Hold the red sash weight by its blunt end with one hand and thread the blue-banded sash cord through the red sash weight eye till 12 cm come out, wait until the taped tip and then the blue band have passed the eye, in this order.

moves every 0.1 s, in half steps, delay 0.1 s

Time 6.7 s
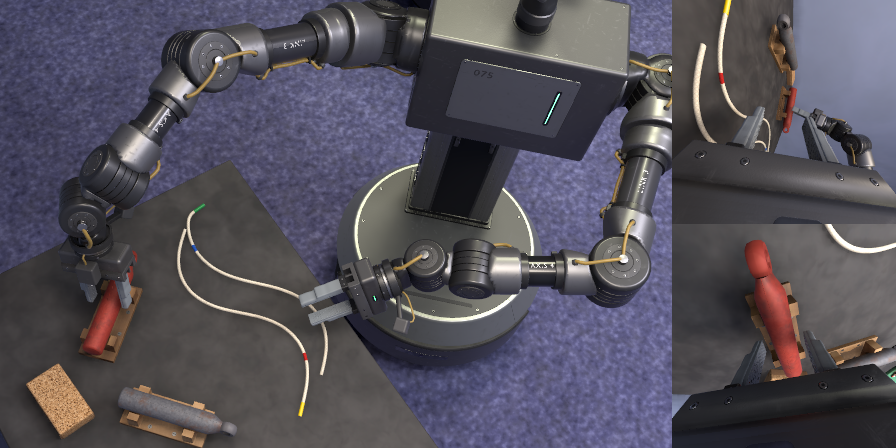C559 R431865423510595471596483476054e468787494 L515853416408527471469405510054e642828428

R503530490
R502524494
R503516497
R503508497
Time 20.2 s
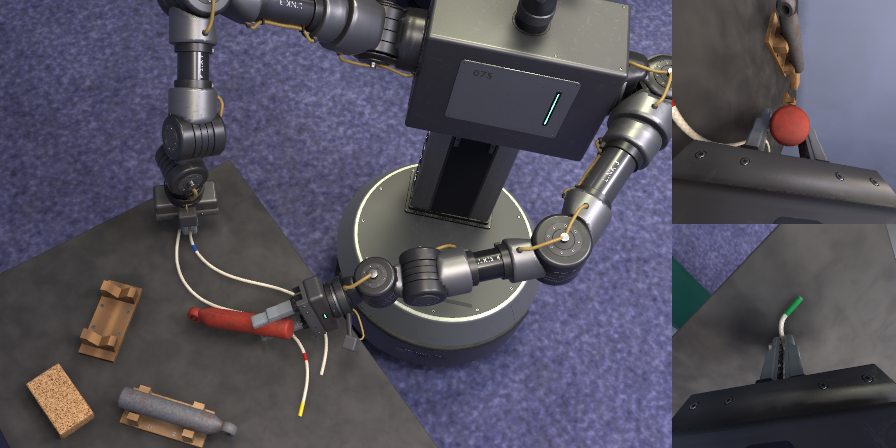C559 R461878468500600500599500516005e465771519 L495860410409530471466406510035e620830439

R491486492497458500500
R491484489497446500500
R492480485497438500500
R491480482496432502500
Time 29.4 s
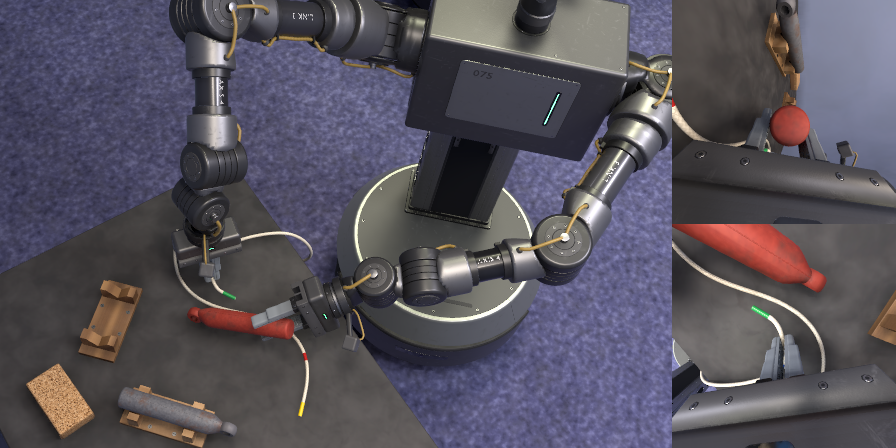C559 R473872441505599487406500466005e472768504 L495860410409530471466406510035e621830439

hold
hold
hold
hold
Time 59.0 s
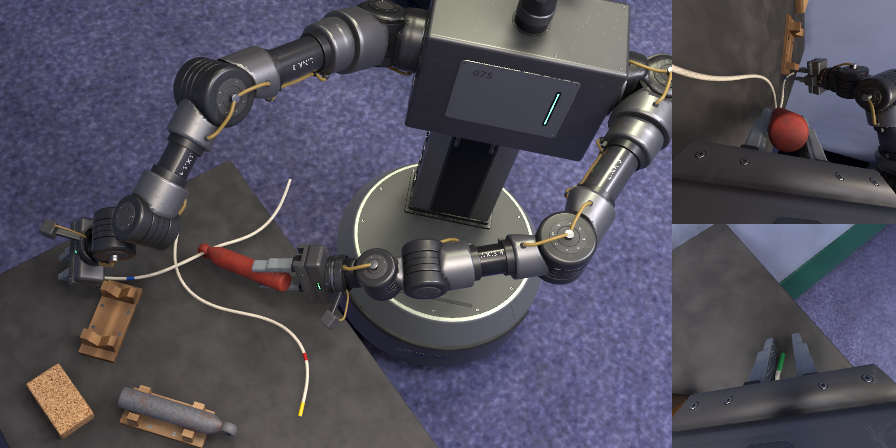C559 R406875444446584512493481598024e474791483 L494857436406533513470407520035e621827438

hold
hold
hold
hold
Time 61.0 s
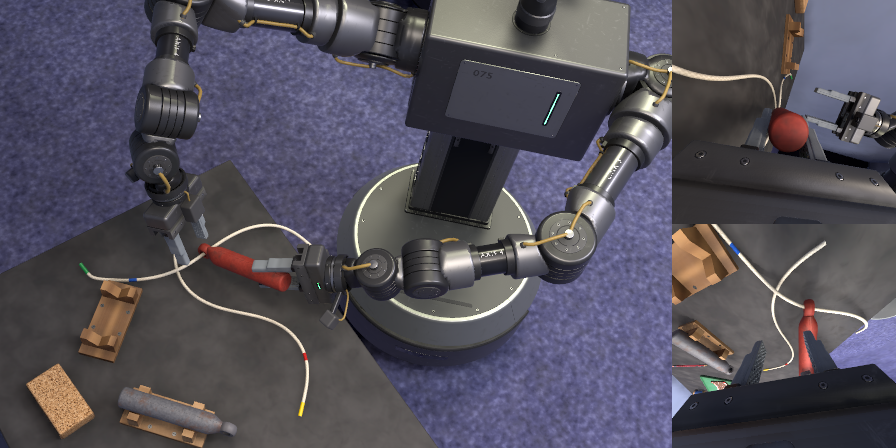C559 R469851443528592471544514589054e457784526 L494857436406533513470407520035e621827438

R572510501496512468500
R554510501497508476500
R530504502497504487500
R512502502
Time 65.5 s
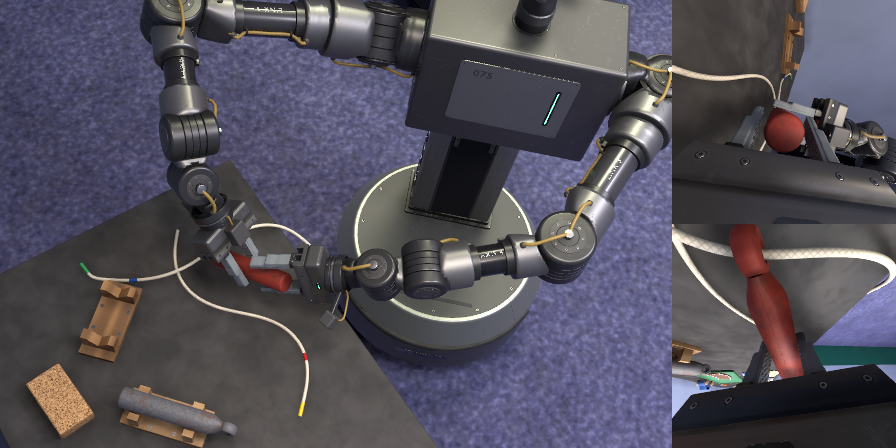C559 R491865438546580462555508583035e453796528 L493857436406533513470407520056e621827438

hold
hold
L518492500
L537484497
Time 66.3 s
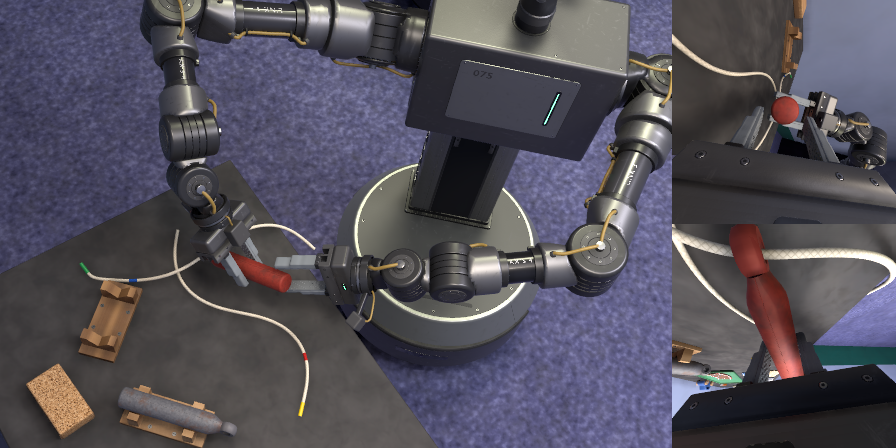C559 R490864438545581462556507582035e453796528 L508852433406532513470407520056e636823430

R465480510510518498500 L575448492
R455478510513522497500 L569444493
R443472509515526497500 L558448494
R441474508515530497500 L541464495
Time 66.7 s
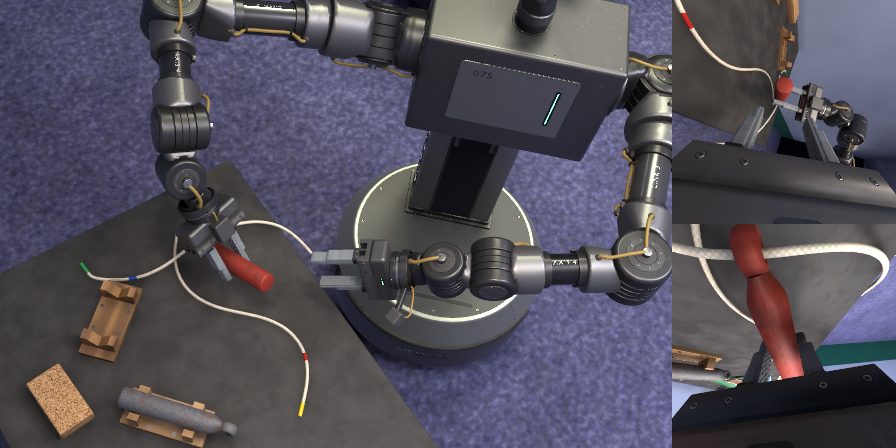C559 R481861440541583463568499573035e453796530 L522842431406533513470407520056e650817425

R438480505515530497500 L521478500
R438488503515530497500 L509492502
R436490498515530497500
R437490497515532497500
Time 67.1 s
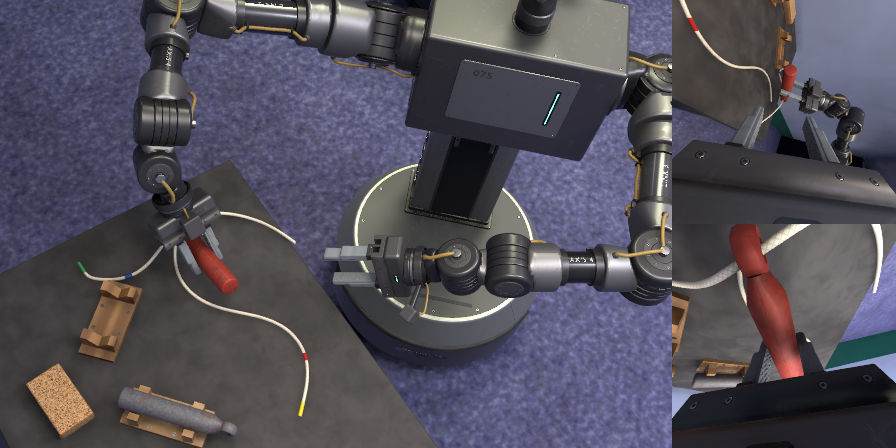C559 R470860440536586464581491559034e454794529 L524839431406533513470407520056e653815424

R439492495514532499500
R440494494514532499500
R438496490514532499500
R441496487511532499500
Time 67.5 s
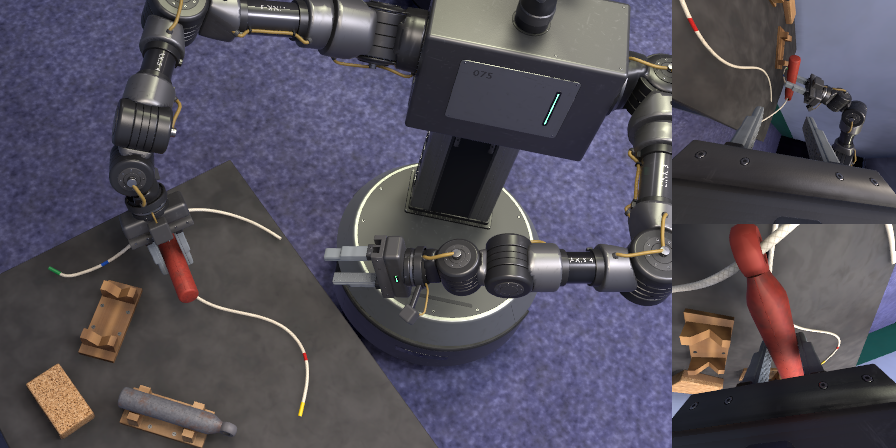C559 R457860439529589466591485538034e455791525 L524839431406533513470407520056e653815424

R440498484511534499500
R443500481511534499500
R445500475510532501500
R449500470510532501500
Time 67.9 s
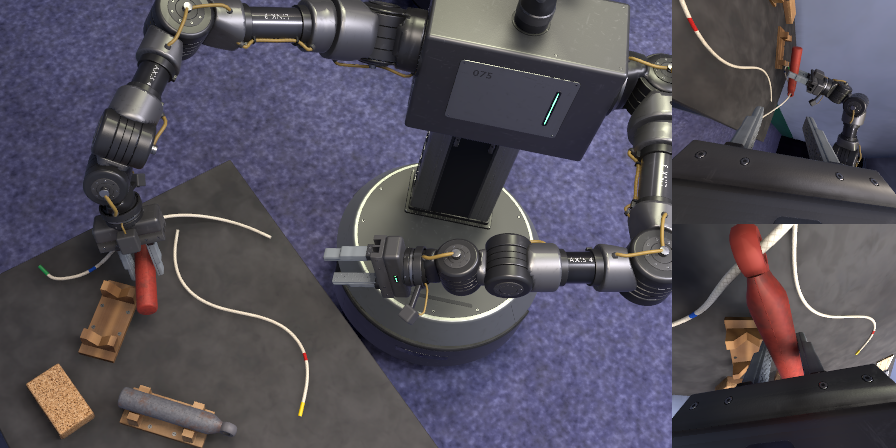C559 R443862434522592468598481511034e459789514 L524839431406533513470407520056e653815424

R452500464510534501500
R457500461508534499500
R465500460507530501500
R474498465504526501500
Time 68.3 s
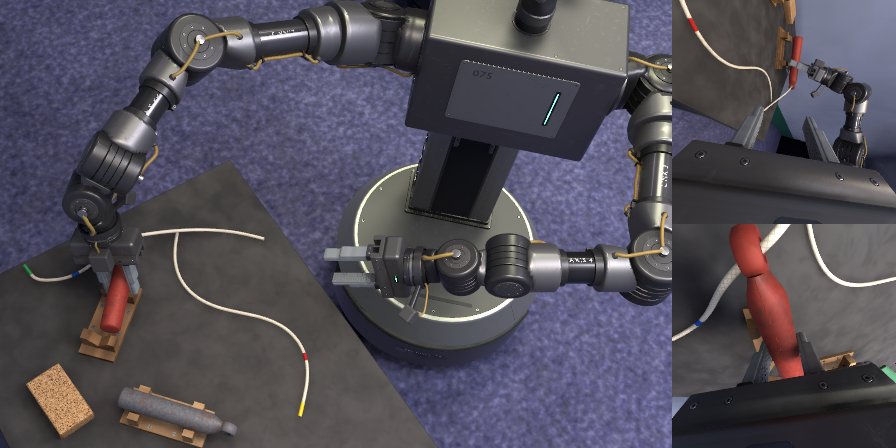C559 R435864427516594469598480490034e463790503 L524840431406533513470407520056e653815424

R483496470504520501500
R491492479503514500500
hold
R501488498
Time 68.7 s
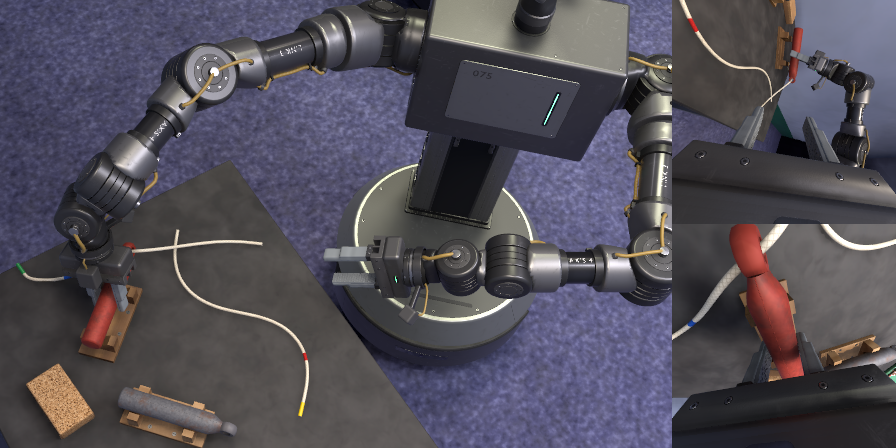C559 R431865421512595471595481477034e468793491 L524840431406533513470407520056e653815424

hold
hold
R503490503
hold
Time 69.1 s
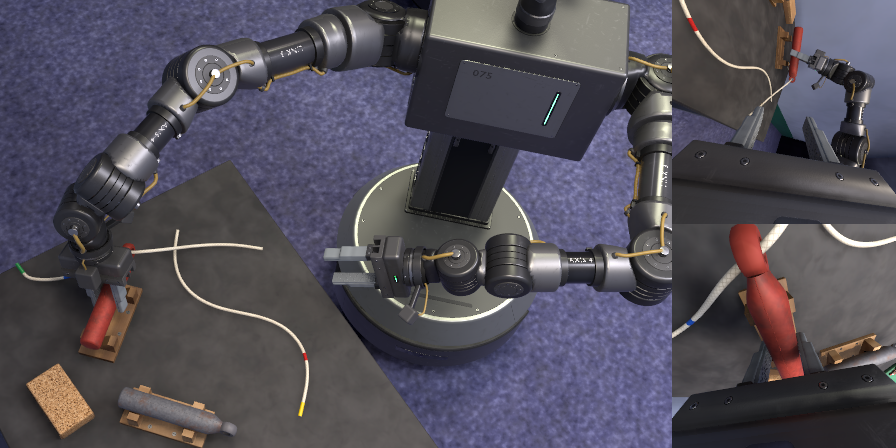C559 R431865421512595470595481477034e468793490 L524839431406533513470407520056e653815424

hold
R505488504
hold
hold
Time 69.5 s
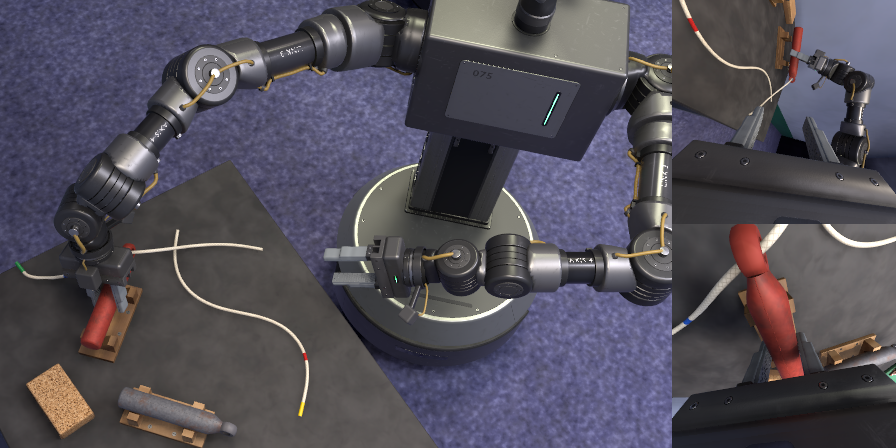C559 R432865421512595470595481477034e468793491 L524840431406533513470407520056e653815424

hold
hold
hold
hold
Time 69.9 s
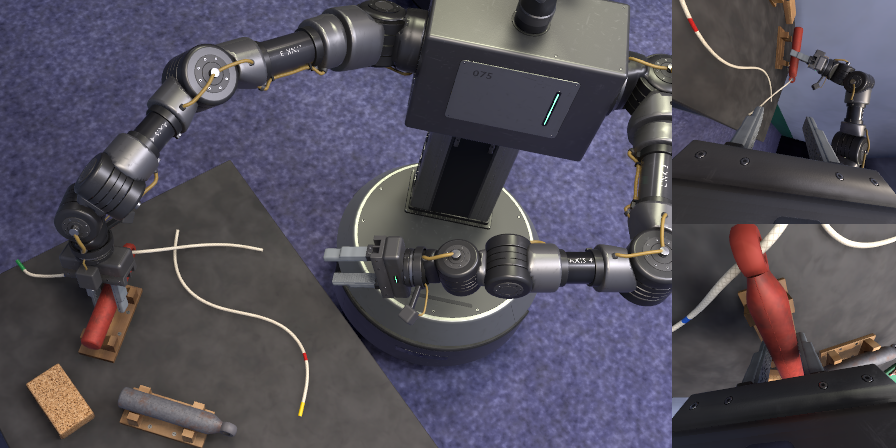C559 R432865421512595470595481477034e468793491 L524840431406533513470407520056e653815424

hold
hold
hold
hold
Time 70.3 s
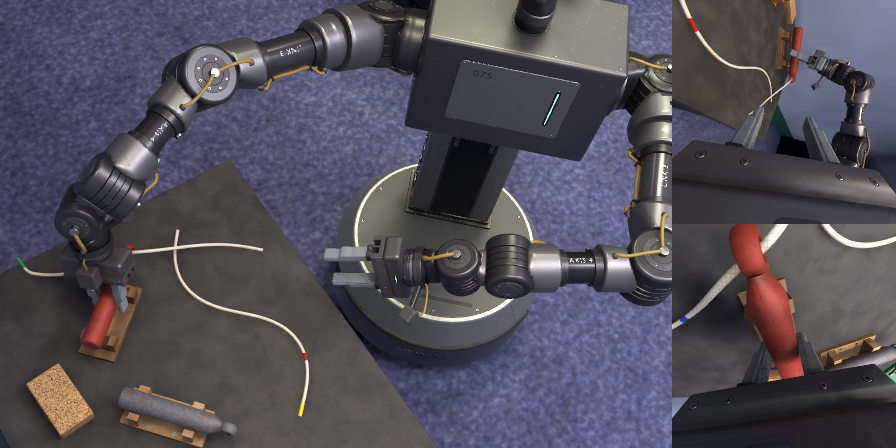C559 R432865421512595470595481477034e468793491 L524840431406533513470407520056e653815424

hold
hold
hold
R503492503
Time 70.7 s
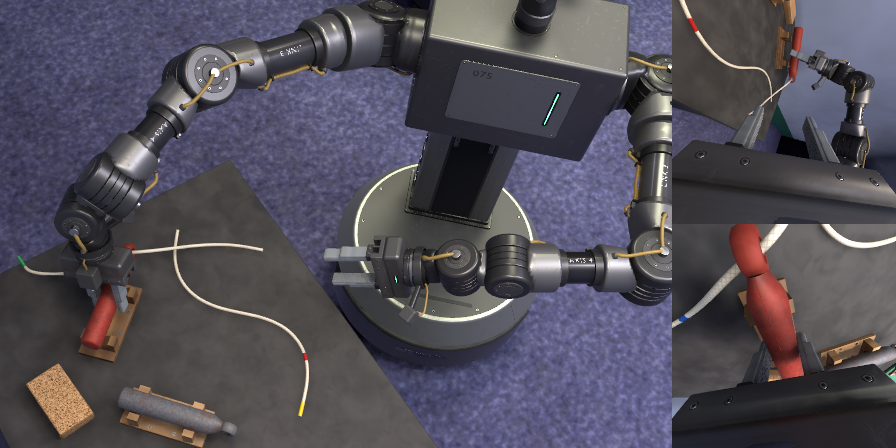C559 R432865421512595470595481477034e468793491 L524840431406533513470407520056e653815424

R503494503e498496506
R503500503498502499500e496498507
R502502501e496502505
R502506501498500496500e496502505
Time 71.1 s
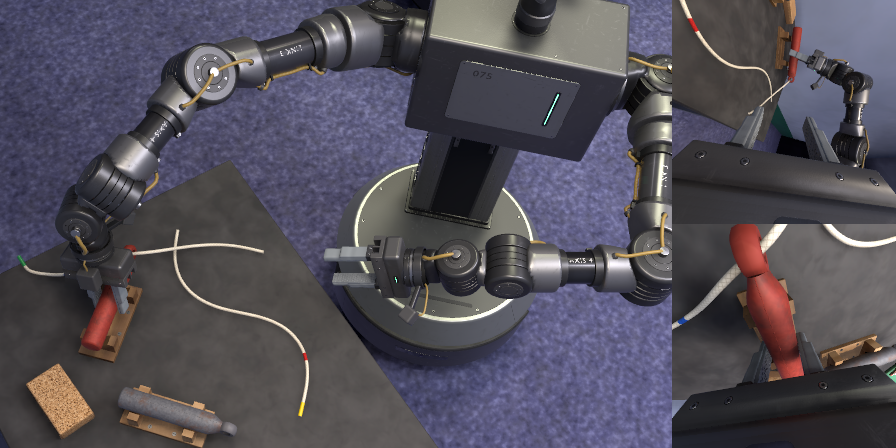C559 R432866421512595470595480476034e468793491 L524840431406533513470407520056e653815424

R502506501e495506503
R503506503498500496500e495504506
R503504503e495504506
R503502503e496502505
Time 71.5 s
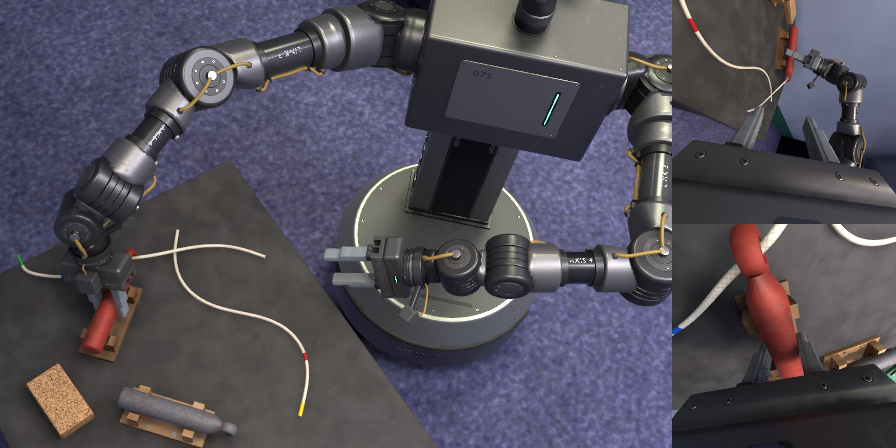C559 R432870421515594469594477476034e467795492 L524840431406533513470407520056e653815424

R502496501498500499500e499500502
Re499500502
hold
hold
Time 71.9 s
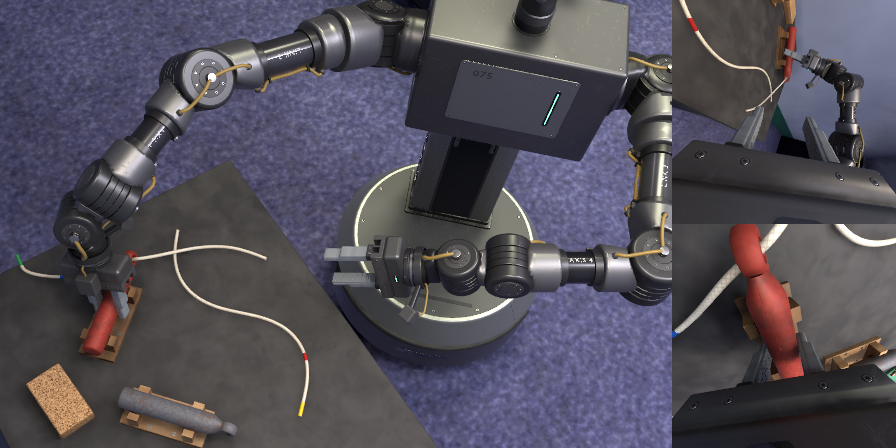C559 R432871421516594469594477477034e467796492 L524840431406533513470407520056e653815424

hold
hold
R504498501500500500517
hold
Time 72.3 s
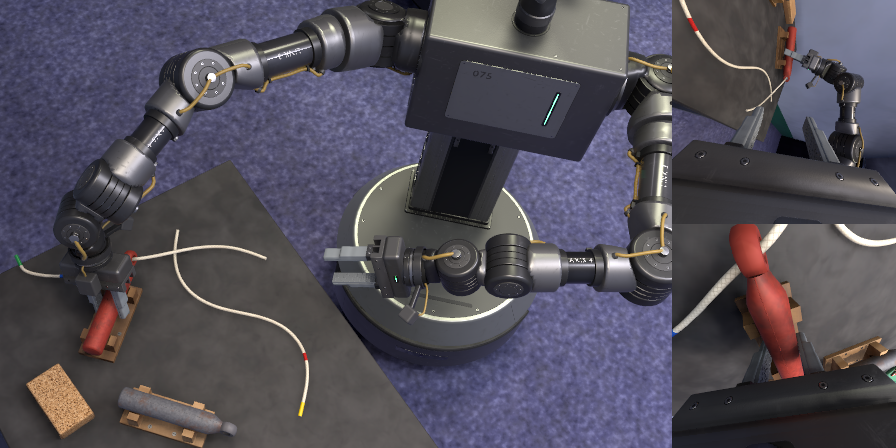C559 R432871421516594469594477476034e467796492 L524839431406533513470407520056e653815424

hold
hold
hold
R499500502 L500500500
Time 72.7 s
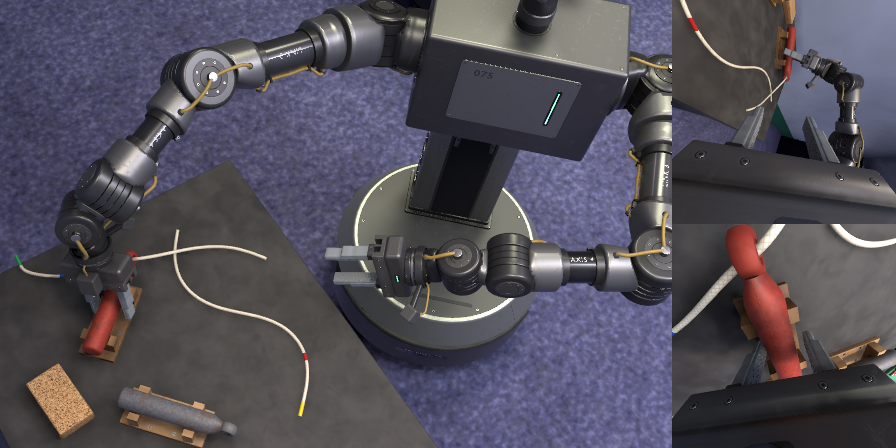C559 R432871421516594469594476477051e467796492 L524839431406533513470407520056e653815424

hold
hold
hold
hold
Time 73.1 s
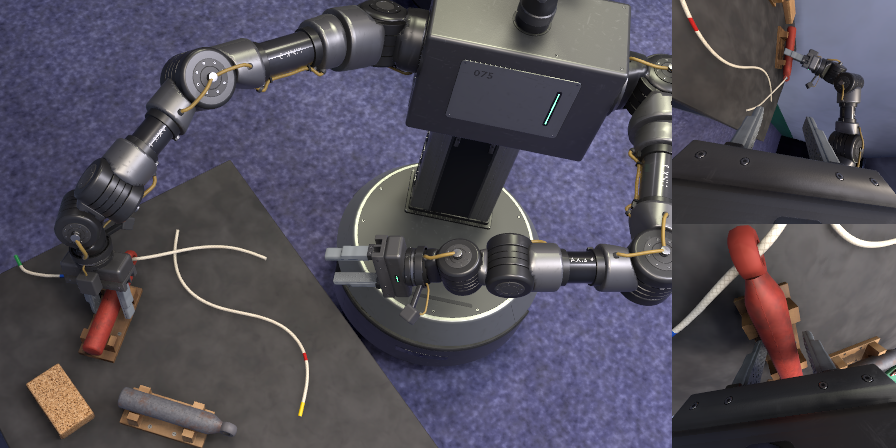C559 R432871421516594469594477476051e467796492 L524839431406532513470407520056e653815424

hold
R500500500
R498502499
hold
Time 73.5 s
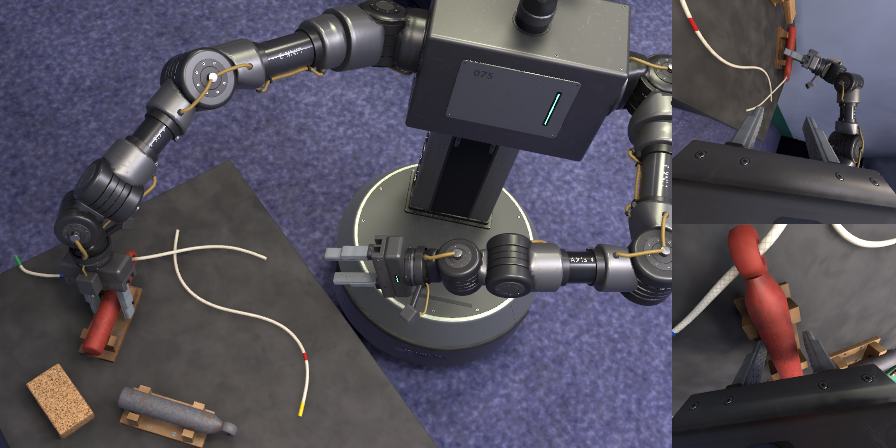C559 R432871421516594469594477476051e467796492 L524839431406532513470407520056e653815424

hold
R500500500
hold
hold
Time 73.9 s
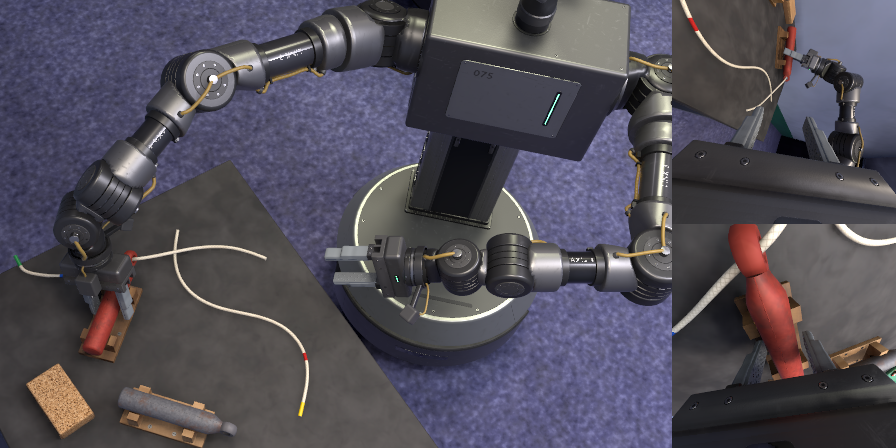C559 R432871421516594469594477476051e467796491 L524839431406533513470407520056e653815424

R498484506
R497466513
R498444524
R501430533
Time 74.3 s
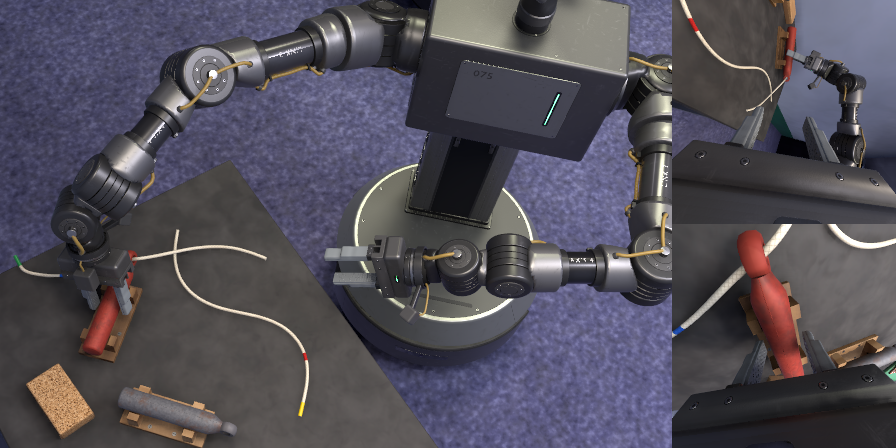C559 R431867422516594469594477476051e467795492 L524839431406533513470407520056e653815424

R508424543
R517426551500500500500
R522432552
R520442548
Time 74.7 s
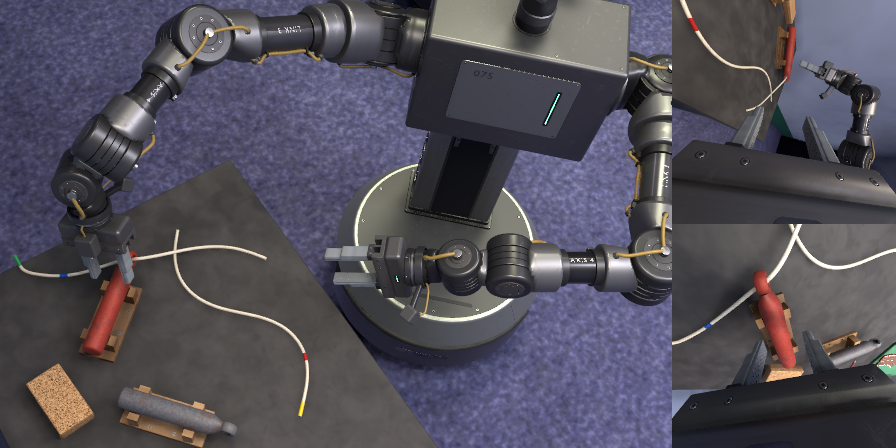C559 R434851433515594468594477477051e464782506 L524839431406532514470407520056e653815424

R514456536
R510468522
R505482509
R502494504
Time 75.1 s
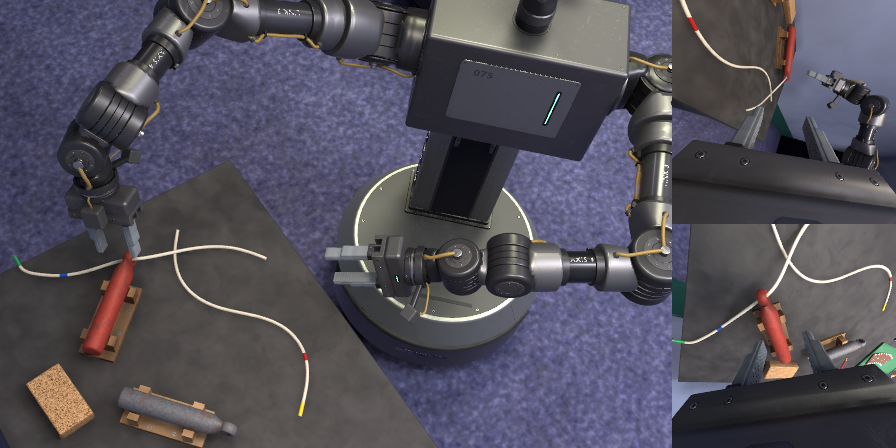C559 R436844438515594468594477477051e464778512 L524839431406532513470407520056e653815424

hold
hold
hold
hold
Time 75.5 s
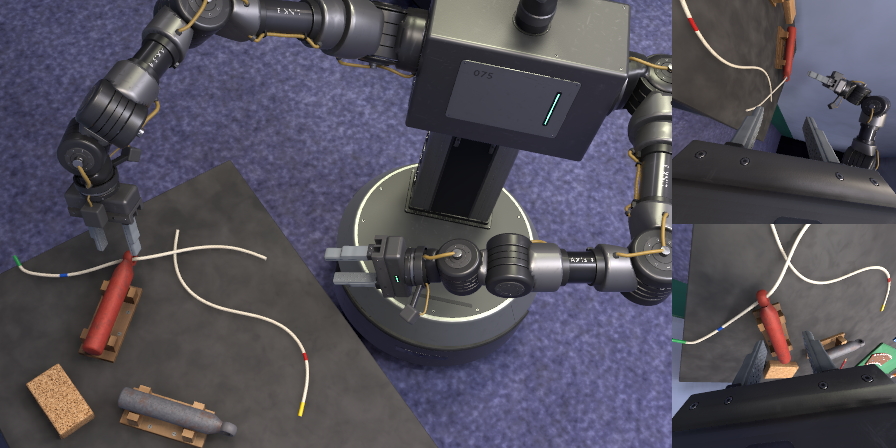C559 R436844438515594469594477477051e464777512 L524839431406533513470407520056e653815424

hold
hold
hold
hold
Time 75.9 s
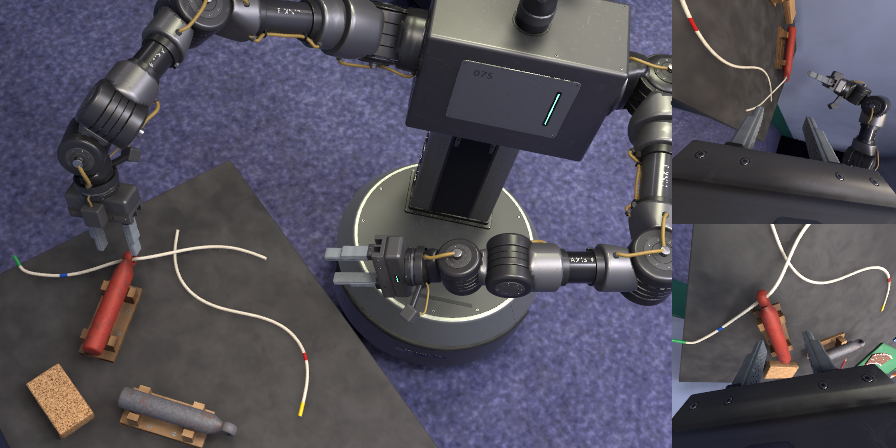C559 R436844438515594469594477476051e464777512 L524839431406533513470407520056e653815424

hold
hold
hold
hold
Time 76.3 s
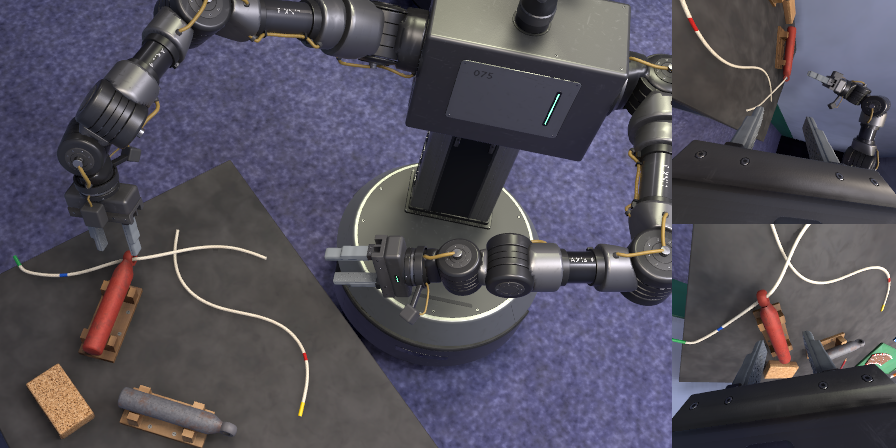C559 R436844438515594469594477476051e464777512 L524839431406533513470407520056e653815424

hold
hold
hold
hold
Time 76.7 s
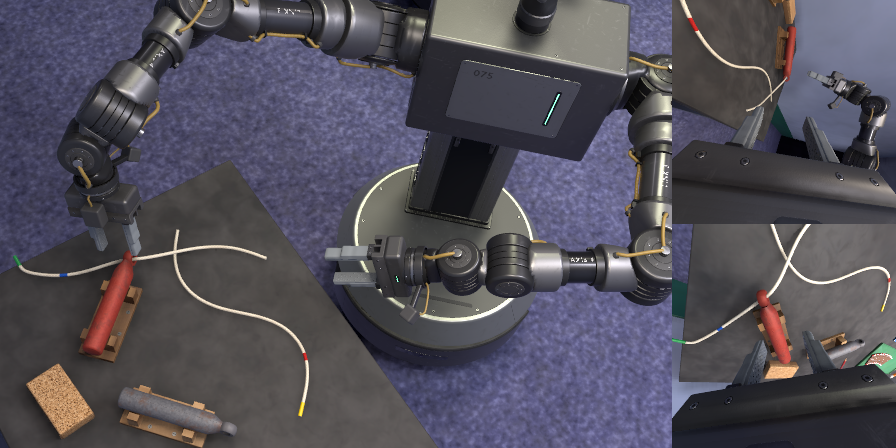C559 R436844438515594469594477477051e464777512 L524839431406533513470407520056e653815424

done
